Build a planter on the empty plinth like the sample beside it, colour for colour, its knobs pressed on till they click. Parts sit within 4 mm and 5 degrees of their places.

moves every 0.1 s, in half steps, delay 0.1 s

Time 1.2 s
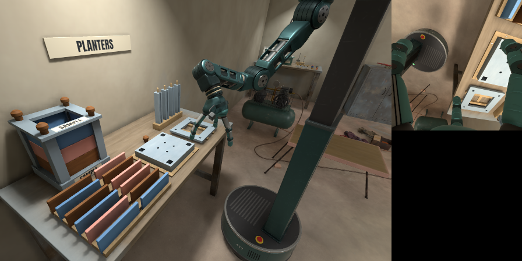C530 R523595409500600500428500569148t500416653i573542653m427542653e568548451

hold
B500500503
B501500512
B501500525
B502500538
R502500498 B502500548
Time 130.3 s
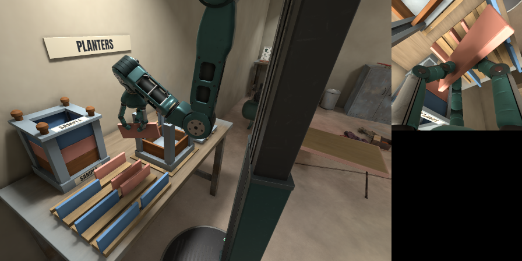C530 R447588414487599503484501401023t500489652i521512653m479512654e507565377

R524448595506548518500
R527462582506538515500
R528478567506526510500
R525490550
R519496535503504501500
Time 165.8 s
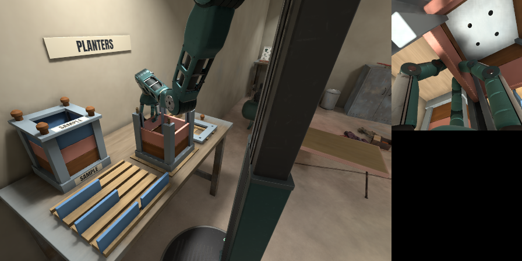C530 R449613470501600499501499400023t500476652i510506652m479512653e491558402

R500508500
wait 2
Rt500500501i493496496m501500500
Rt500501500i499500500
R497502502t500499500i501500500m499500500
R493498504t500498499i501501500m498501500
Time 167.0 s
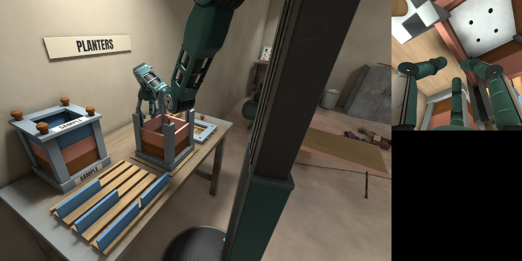C530 R447604470501600499503499400030t500473652i514508652m476514653e490557403

R454398462498480497500i508505500
R450410439497474495500
R447430418497470495500
R448464400497468495500
R452496391498466497500
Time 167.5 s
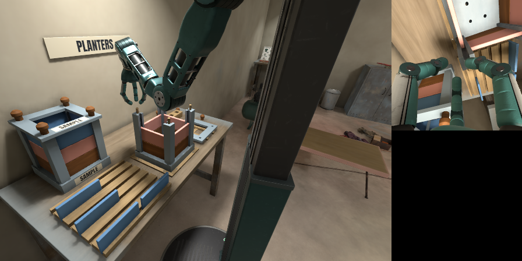C530 R434581454505600498525497403034t500475652i521512652m478513653e482555402

R456524389498468501500
R458544390499470503500
R461554395499472503500
R461558398498472504500
R462562400498474504500
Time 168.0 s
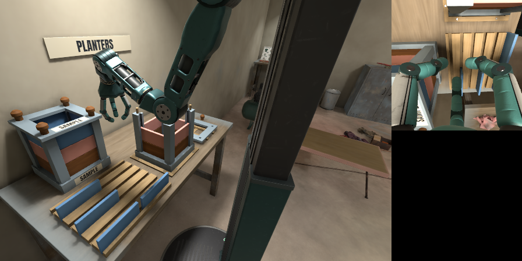C530 R422591424505600500552497415034t500475652i522513652m478513653e484559388

R464564400498474504500
R463564399498472504500
R463564401498474504500
R464566403499474503500
R465568402500474504500
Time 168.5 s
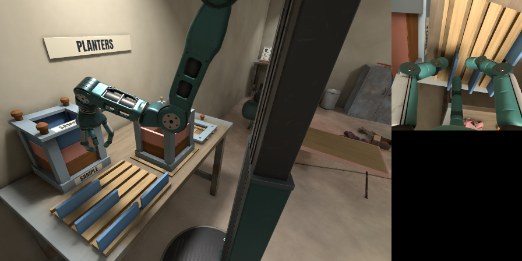C530 R412608396503600500572498431034t500475652i522513652m478513653e488561379

R465568405500474504500
R466570411498476504500
R471566427498480504500
R478560443499484503500
R487550466
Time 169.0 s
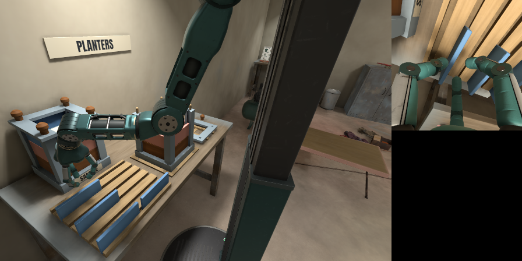C530 R404627373501600500586500448034t500475652i522513652m478513653e484560373

R495540487498496501500
R498522497
hold
hold
hold
hold
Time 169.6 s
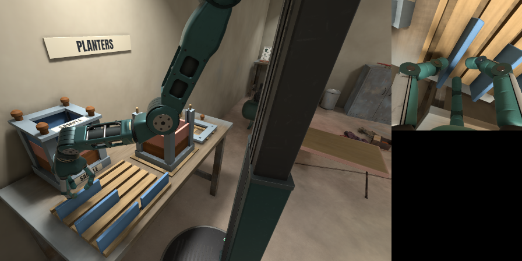C530 R402634369500600500587500451034t500475652i522513652m478513653e480559371

R499516503
R499532503
R498534501
R496528500
R495520503
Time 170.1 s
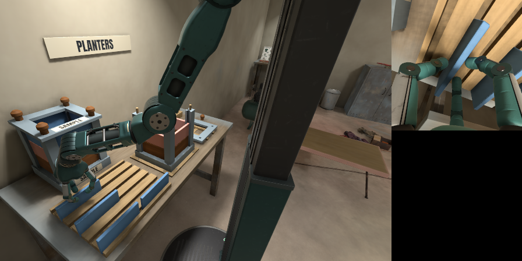C530 R402640370500600500587500451034t500475652i522513652m478513653e478558371

R493510504
hold
hold
hold
Rt500514501i499499501m502499500
hold
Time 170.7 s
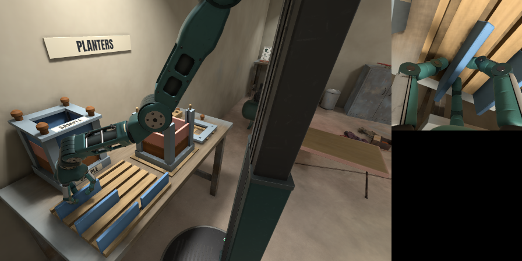C530 R401642370500600500587500451034t500475652i522513652m478513653e475556371

Rt500513500i499499500
Rt500506499
Rt500507497i498499499m502499499
Rt500510495i497498499m503498499
Rt500512494
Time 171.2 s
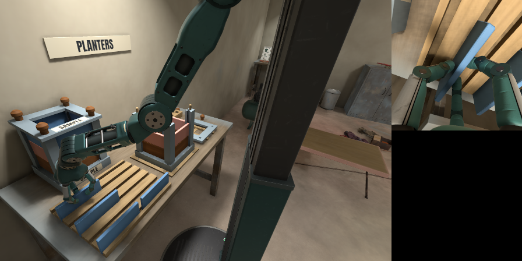C530 R401642370500600500587500451025t500487654i521512653m479512653e475556371

Rt500513493i495497498m504498499
Rt500514492m505497498
Rt500515491i493496497
hold
hold
R500480500
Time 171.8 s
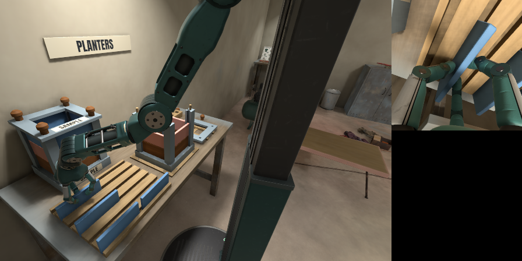C530 R401642370500600500587500451023t500489652i521512652m479512653e475556371

R501458502
R511440514500506500500
R524428530500512500500
R544426551500520500500
R556428567500526500500
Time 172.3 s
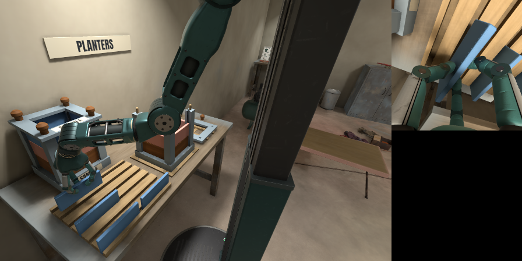C530 R403630373500600500585500447023t500489652i521512652m479512653e483560372

R561432576500528500500
R563436579500530500500
R565438582500532500500
R565438582498532501500
R564440581499530503500
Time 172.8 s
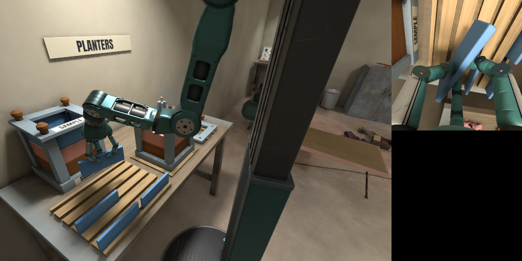C530 R420612394498600499568500426023t500489652i521512652m479512653e498564377

R565440582501530502500
R568442583500532500500
R565442582498534501500
R566442584498534501500
R566442584501534502500
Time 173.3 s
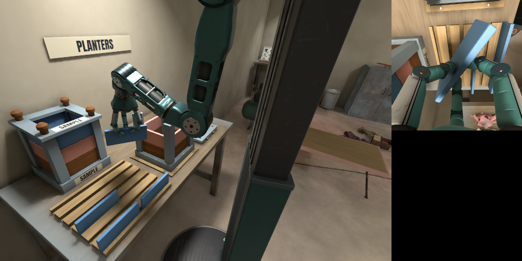C530 R438595416495600498543500410023t500489652i521512652m479512653e505565379

R569444585501534502500
R570448584499536503500
R572454587498542501500
R572462590498546497500
R567476598499552494500
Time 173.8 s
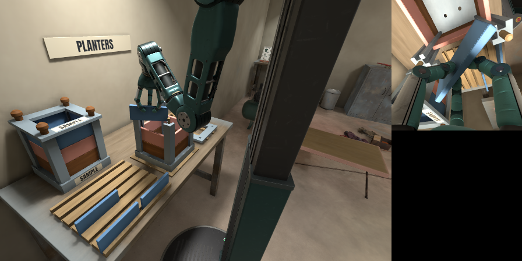C530 R458581438492600498510499401023t500489652i521512652m479512653e502564386

R560488606499556491500
R553498606501554490500
R547502603501550490500
R537504587500540493500
R530502571501526495500
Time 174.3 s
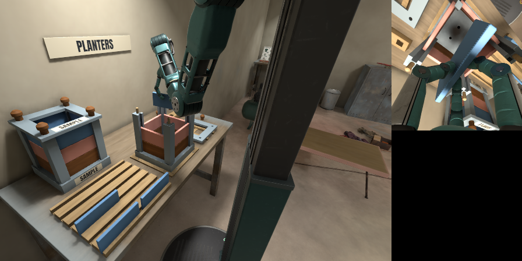C530 R474578465498600499463498407023t500489652i521512652m479512653e496559403

R527500554502514496500
R520500537
R509500520
R504498507
hold
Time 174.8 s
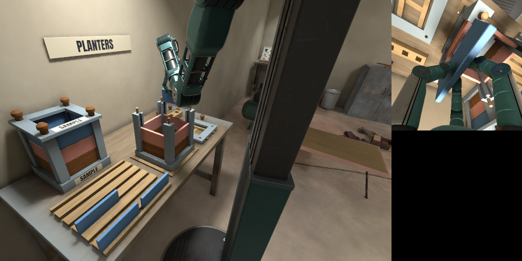C530 R480578478500600499451499413023t500489652i521512652m479512653e495555412

hold
R499500498
R498502497499502503500
R498504497498502504500
R499508498
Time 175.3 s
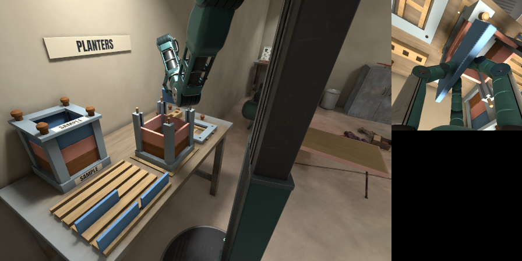C530 R480578478499600499451499413023t500489652i521512652m479512653e496555412

R499510498
R499510498
R500510500
R500510500
R502508499
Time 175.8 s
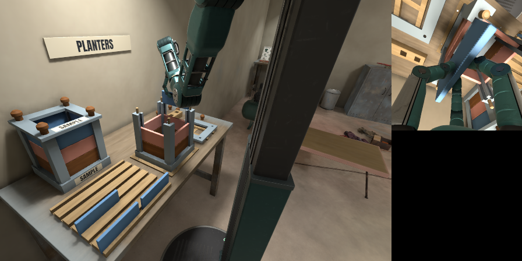C530 R480581477499600498450498413023t500489652i521512652m479512653e496556411

hold
R500500500
hold
hold
R500516500
R501534502
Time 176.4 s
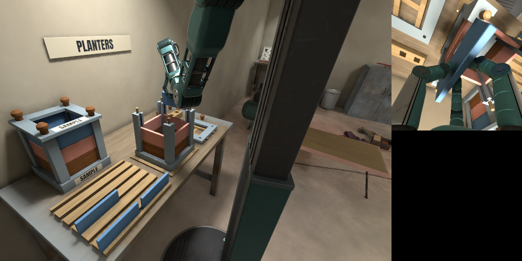C530 R480583478498600499450498413023t500489652i521512652m479512653e496556410

R503548501
R502552499
R500546500
R500536500
R500524500
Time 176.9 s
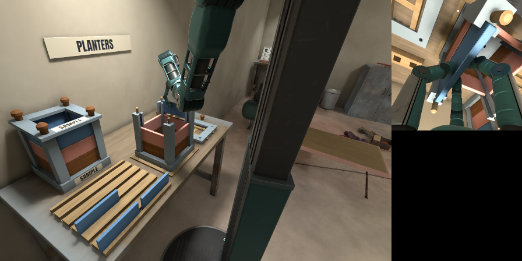C530 R480595478499600498450498413023t500489652i521512652m479512653e498558407

R500514500
R500508500
hold
Rt500501501i499499500m501499500
Rt500502501m502499500
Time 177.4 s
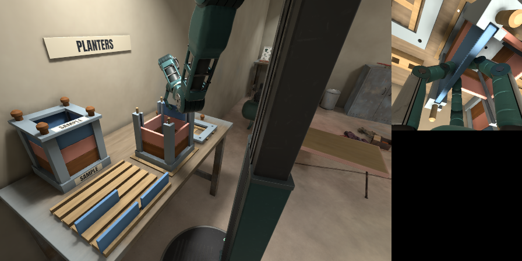C530 R480598478498600499450498413023t500489652i521512652m479512653e499559406

hold
Rt500502499i499500500m501500500
R499502498t500501498i500500499m499500500
R497502495t500500498i501501500m499501500
R495500491t500499498i502501500m498501500
R498482492t500499499i503502500m497502500
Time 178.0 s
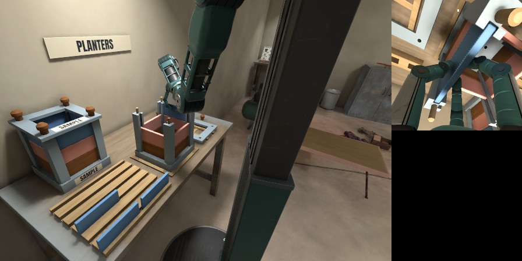C530 R480598477498600499450498413026t500486653i522513652m478513653e499559405

R498462492t500494499i505503500m495503500
R488450479500494500500t500488499i503502500m497502499
R477452458499486498500t500488499i501500500m499500499
R464470426496476498500t500494500i498499500m502499500
R452490403496470498500i497498500m503498500
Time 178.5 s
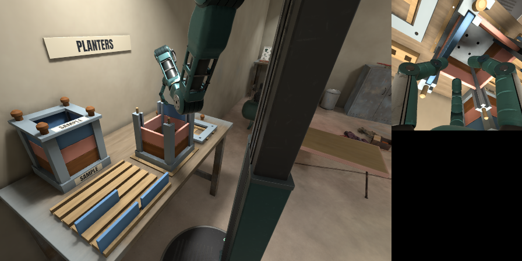C530 R476588470499600498457498410041t500473652i526515652m475515652e498559404

R447502394496466498500t500502500i497498500m503498500
R449508393496466498500
R453514393497466499500t500501500
R457520391496464500500
R461524391497464502500
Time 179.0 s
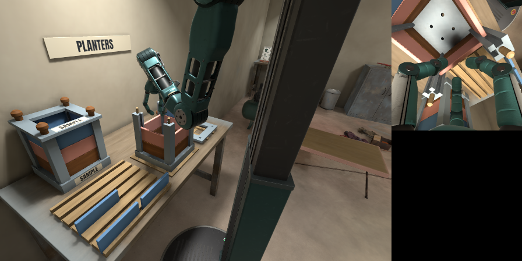C530 R462589441502600497488497401035t500475652i522513652m478513652e500563388

R467528389496464505500
R473534388495462508500
R479538389495462508500
R482542390495460508500
R483542389494460510500
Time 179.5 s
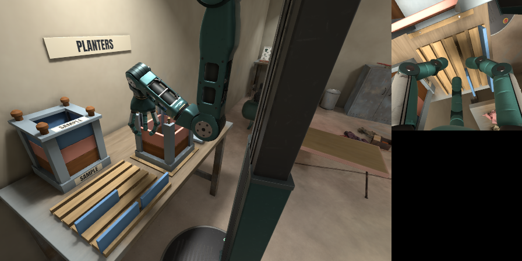C530 R455598410500600495524495403035t500475652i522513652m478513652e514565375

R486544390494462510500
R488544389494462510500
R488546389493462511500
R488548389493460511500
R489548390491460512500
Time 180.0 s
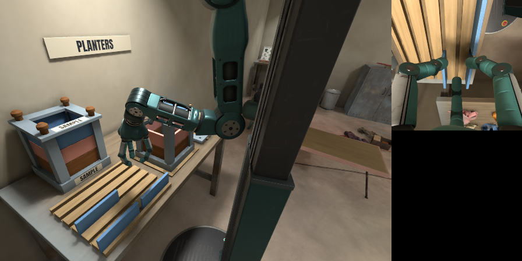C530 R451610380494599490558495418035t500475652i522513652m478513652e529564377

R487548392490462515500
R489552395490464515500
R489554399491464512500
R491552415490470511500
R495550436492478510500
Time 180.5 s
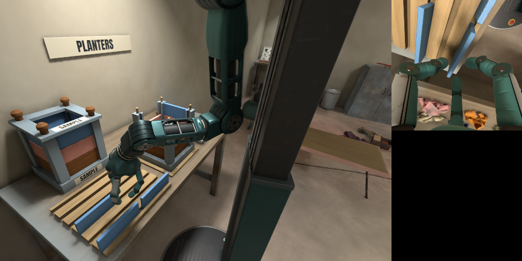C530 R448623351488597481583499444035t500475652i522513652m478513652e528563384

R497546463494488506500
R497538483495494503500
R498522497
R500508500
hold
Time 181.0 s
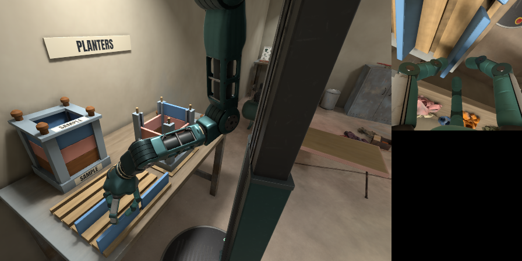C530 R448633344486596476587500451035t500475652i522513652m478513652e525564384

hold
R501518502
R501538502
R498542501
R497536502
